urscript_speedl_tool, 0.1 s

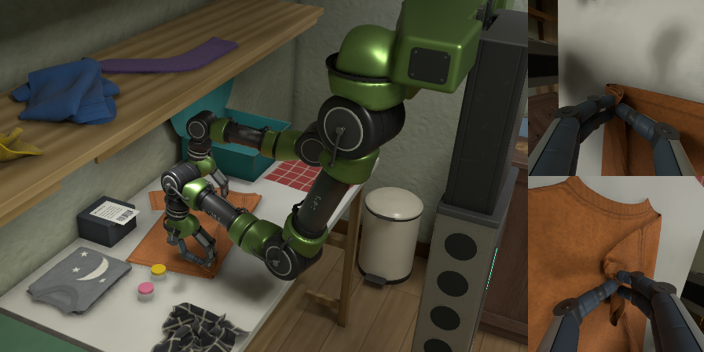R -105 1006 1624, 48 87 -15, 85 -50 -16, 0, tips 0 -7 143, 12 9 145, -12 8 145. L -122 1007 1321, 50 85 -16, -81 53 24, 0, tips 0 8 143, 12 -10 145, -12 -10 145. Base. Camera 1040, 1 49 87, 100 -3 0

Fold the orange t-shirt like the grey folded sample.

speedl(in_tool([0.001, -0.001, -0.008, 0.00, 0.00, 0.00]), a=5) # right
rq_move(208) # right
set_thumb([0.000, -0.026, -0.003]) # right
set_index([0.000, 0.024, -0.001]) # right
set_middle([0.000, 0.021, -0.001]) # right
speedl(in_tool([0.004, 0.000, -0.006, 0.00, 0.00, 0.00]), a=5) # left
rq_move(203) # left
set_thumb([0.000, 0.029, 0.001]) # left
set_index([0.000, -0.023, -0.001]) # left
set_middle([0.000, -0.029, 0.000]) # left
set_base([0.000, 0.000, 0.00])
